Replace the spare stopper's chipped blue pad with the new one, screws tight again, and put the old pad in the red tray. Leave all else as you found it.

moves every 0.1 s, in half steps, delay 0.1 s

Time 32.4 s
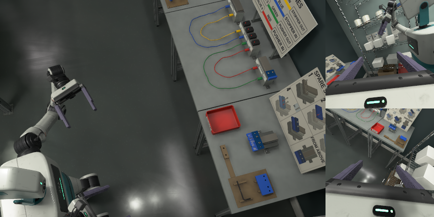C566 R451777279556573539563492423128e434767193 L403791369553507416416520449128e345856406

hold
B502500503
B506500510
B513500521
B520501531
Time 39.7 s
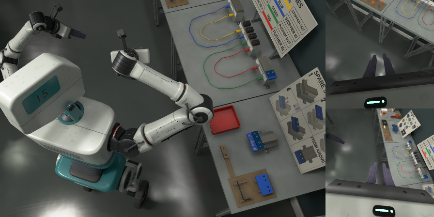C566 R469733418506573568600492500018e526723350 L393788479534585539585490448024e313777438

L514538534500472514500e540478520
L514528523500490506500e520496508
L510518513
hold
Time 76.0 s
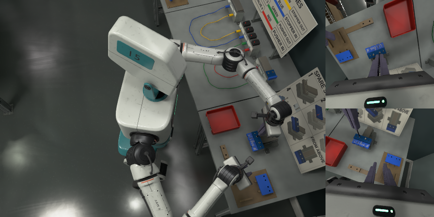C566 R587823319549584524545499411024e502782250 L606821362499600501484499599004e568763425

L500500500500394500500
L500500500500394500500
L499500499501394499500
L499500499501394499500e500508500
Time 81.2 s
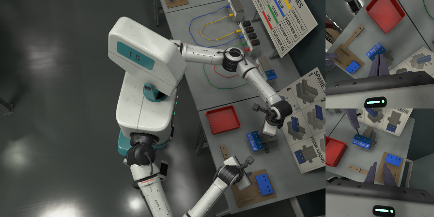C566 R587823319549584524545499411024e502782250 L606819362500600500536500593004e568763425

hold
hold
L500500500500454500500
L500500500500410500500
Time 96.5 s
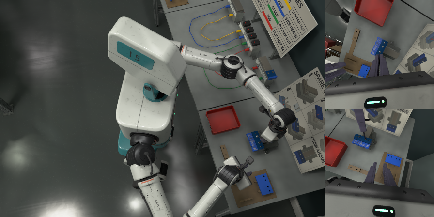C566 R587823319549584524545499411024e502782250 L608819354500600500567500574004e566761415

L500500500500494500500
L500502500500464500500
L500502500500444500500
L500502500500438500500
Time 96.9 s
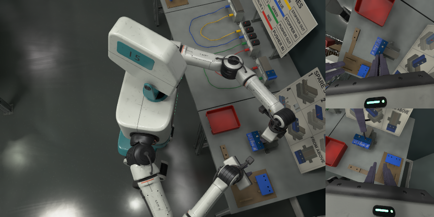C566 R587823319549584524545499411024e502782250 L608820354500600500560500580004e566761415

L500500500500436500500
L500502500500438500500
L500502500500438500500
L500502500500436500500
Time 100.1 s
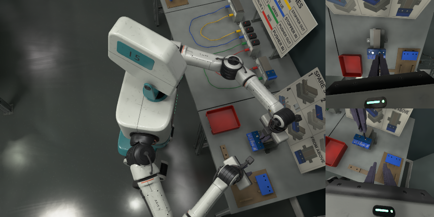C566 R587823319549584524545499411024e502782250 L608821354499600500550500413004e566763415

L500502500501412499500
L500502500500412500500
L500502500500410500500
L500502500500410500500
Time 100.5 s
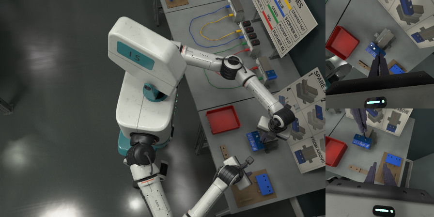C566 R587823319549584524545499411024e502782250 L608821354500600500594500465004e566763415

L500504500500410500500
L501504499501418501500
L501502499501452501500
L500502500500486500500
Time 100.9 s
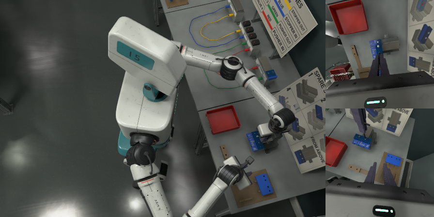C566 R587823319549584524545499411024e502782250 L608821354499600500596500527004e566763415

hold
hold
L500494500500506500500
L500486500500518500500
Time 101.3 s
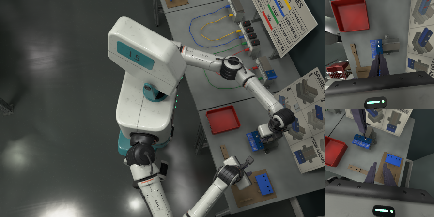C566 R587823319549584524545499411024e502782250 L608821354500600500596500529004e566763415

L500486500500554500500
L499494499500588500500
L499500499500602500500
L500500500500604500500
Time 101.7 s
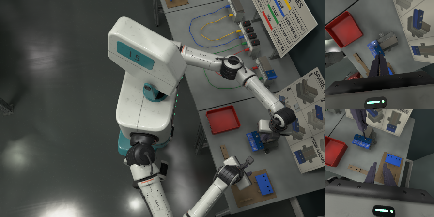C566 R587823319549584524545499411024e502782250 L608819354500600500598500480004e566762415

L500500500500604500500
L500500500500604500500
L500500500500604500500
L501498501497606500500
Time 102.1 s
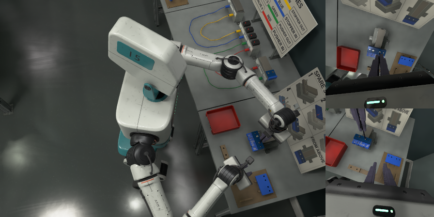C566 R587823319549584524545499411024e502782250 L608819354500600501553501415004e566761415

L501498501497606500500
L500500500500604500500
L500500500500604500500
L500500500500604500500
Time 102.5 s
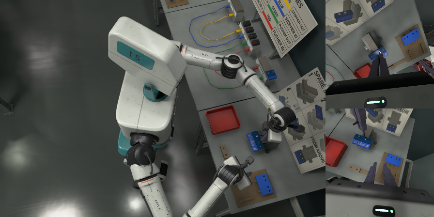C566 R587823319549584524545499411024e502782250 L608819354500600500475500403004e566761416

L501500501500604500500
L500500500500604500500
L500500500500606500500
L500500500500606500500
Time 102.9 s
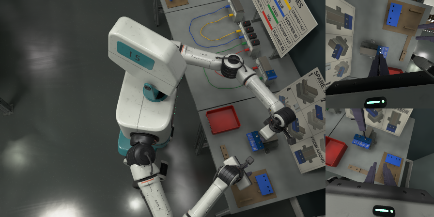C566 R587823319549584524545499411024e502782250 L608819354500600500413500451004e566760416

L501500501499604501500
L501500501499604501500
L500500500500604500500
L500500500500604500500
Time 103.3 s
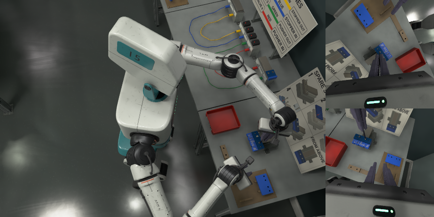C566 R587823319549584524545499411024e502782250 L608819354499600500404500530004e566760416

L500500500500606500500
L500500500500606500500
L500500500500604500500
L500500497500604500500
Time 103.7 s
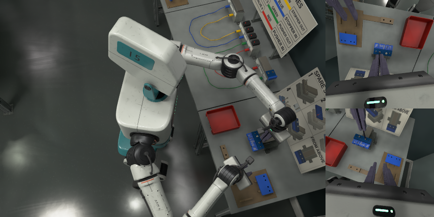C566 R587823319549584524545499411024e502782250 L608819354499600500456500590004e566760416

L500502497500604500500
L500504500500598500500
L500506500500560500500
L500508500500520500500
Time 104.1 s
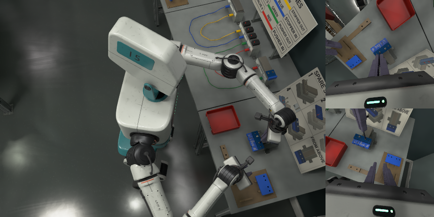C566 R587823319549584524545499411024e502782250 L608819354500600500528500596004e566760415

L500506500
hold
hold
hold
L500500500500454500500
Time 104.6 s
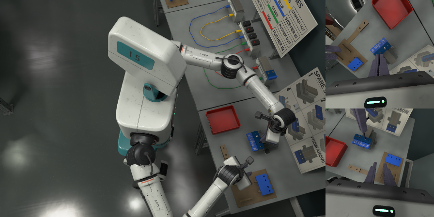C566 R587823319549584524545499411024e502782250 L608820354500600500531500595004e566760415

L500500500500410500500
L500500500500396500500
L500500500499396499500
L499500501499394499500e504508504
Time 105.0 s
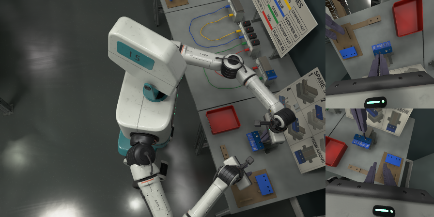C566 R587823319549584524545499411024e502782250 L608820354499600500477500597004e566760415

Re499498499 L500500500500394500500
L500500500500394500500e503504497
L500500500500394500500
L500502500500394500500
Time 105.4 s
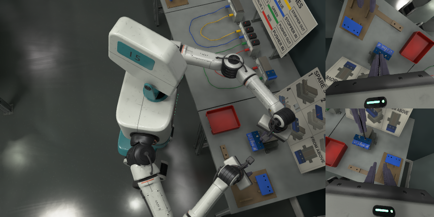C566 R587823319549584524545499411024e502782250 L608820354500600500413500550004e566761416

L500502500500394500500
L500502500500394500500
L500502500500396500500
L500502500500394500500
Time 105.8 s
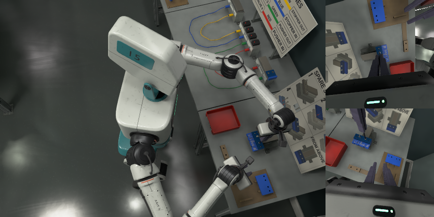C566 R587823319549584524545499411024e502782250 L608820354500600500404500471004e566762416

L500502500500394500500
L500502500500394500500
L500502500500394500500
L500502500500394500500
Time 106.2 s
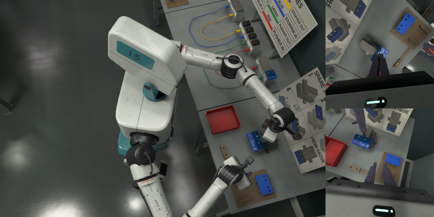C566 R587823319549584524545499411024e502782250 L608820354500600500456499410004e566762416

L501502499501394501500
L501502499501394501500
L500502500500394500500
L500500500500396500500
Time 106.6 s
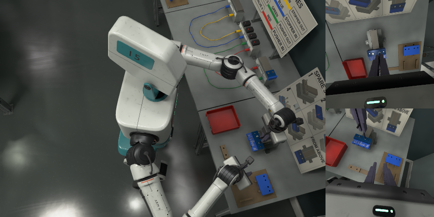C566 R587823319549584524545499411024e502782250 L608820354499600500536500407004e566762415

L500500500500394500500
L500500500500394500500
L500500500500394500500
L501500499501394501500
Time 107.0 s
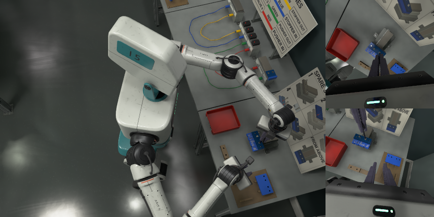C566 R587823319549584524545499411024e502782250 L608820354500600499592500462004e566762416

L501500499501404501500
L500496500500446500500
L500490500500496500500
L500490500500550500500
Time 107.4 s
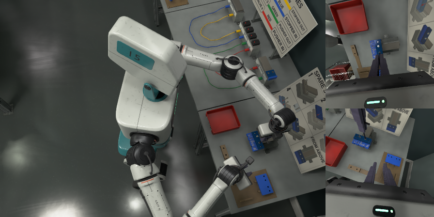C566 R587823319549584524545499411024e502782250 L608820354500600500597500525004e566762415

L499496499500588500500
L500500500500602500500
L500500500499604499500e503508500
L500500500499604499500
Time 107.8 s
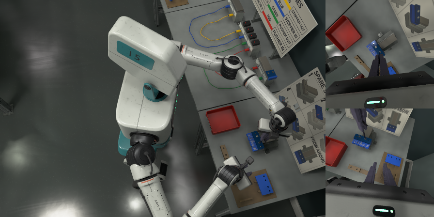C566 R587823319549584524545499411024e502782250 L608819354499600500595501470004e566761415

L499500501500604500500
L500498500500604500500
L500500500500604500500
L500500500500604500500
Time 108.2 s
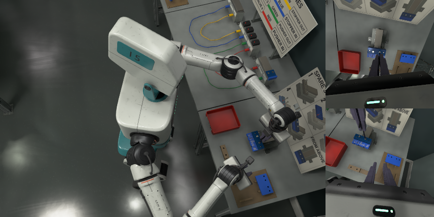C566 R587823319549584524545499411024e502782250 L608819354500600500544500410004e566762415

L500500500500604500500
L500500500500604500500
L500500500499606501500
L500500500499606501500
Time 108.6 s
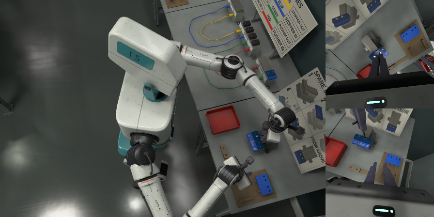C566 R587823319549584524545499411024e502782250 L608819354500600500466500406004e566761415

L500500500499604499500
L500500500499604499500
L501500501500604500500
L501500501501604501500
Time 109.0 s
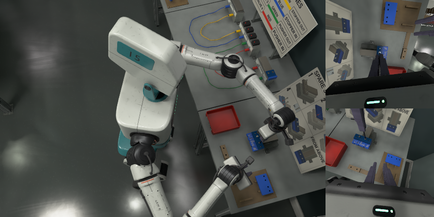C566 R587823319549584524545499411024e502782250 L608819354500600500408500460004e566761416

L500500500500604500500
L500500500500606500500
L500500500500606500500
L500500500499604501500
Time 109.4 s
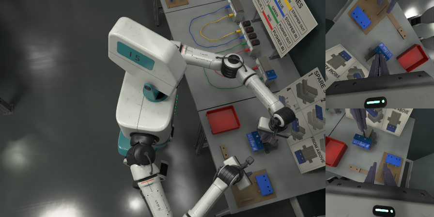C566 R587823319549584524545499411024e502782250 L608819354500600500408500539004e566760416

L500500500500604500500
L501500501500604500500
L500500500500604500500
L500500500500604500500
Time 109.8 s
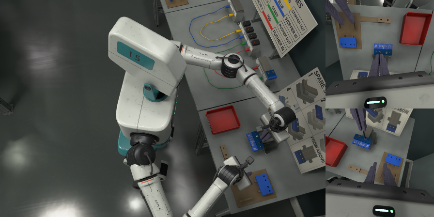C566 R587823319549584524545499411024e502782250 L608819354500600500465500594004e566760416

L500502500500598500500
L501506499500560500500
L501510499500520500500
L500508500
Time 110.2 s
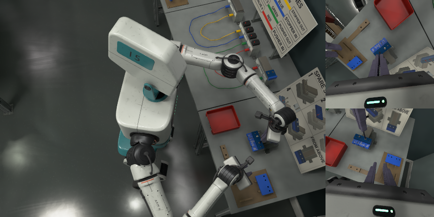C566 R587823319549584524545499411024e502782250 L608819354499600500530500596004e566760415

hold
hold
hold
L500500500501456499500
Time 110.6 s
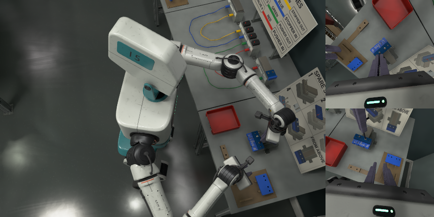C566 R587823319549584524545499411024e502782250 L608820354499600500531500595004e566761416

L500500500501410499500
L500500500500396500500
L500500500500394500500
L500500500500394500500
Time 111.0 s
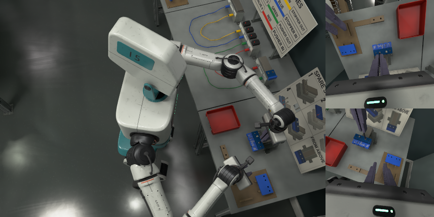C566 R587823319549584524545499411024e502782250 L608820354500600500467500595004e566761415

L500498500500396500500
L500498500500396500500
L501498501500394500500e501508499
L500498500501394499500
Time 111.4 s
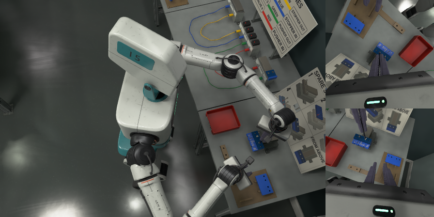C566 R587823319549584524545499411024e502782250 L608820354499600500409499541004e566761416

L500500500501394499500
L500500500501394499500
L500500500500394500500
L500500500500394500500
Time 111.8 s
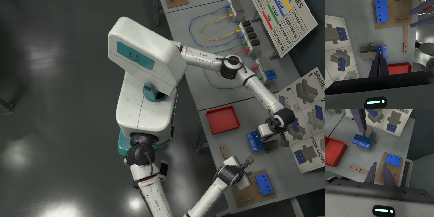C566 R587823319549584524545499411024e502782250 L608820354499600500408499461004e566762415

L500500500501394499500
L500500500501394499500
L500500500501394499500
L500500500500394500500
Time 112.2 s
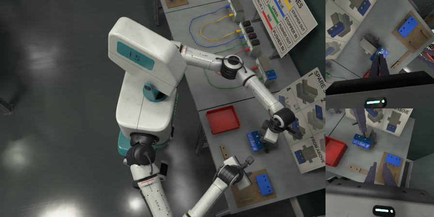C566 R587823319549584524545499411024e502782250 L608820354500600500465500406004e566762415

L500500500500394500500
L500500500501394499500
L500500500501396499500
L500500500500396500500
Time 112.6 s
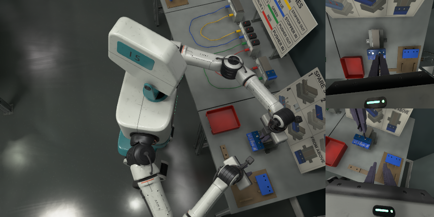C566 R587823319549584524545499411024e502782250 L608820354500600500545500411004e566762416

L500500500500394500500
L500500500500394500500
L501500499501394501500
L501500499501394501500
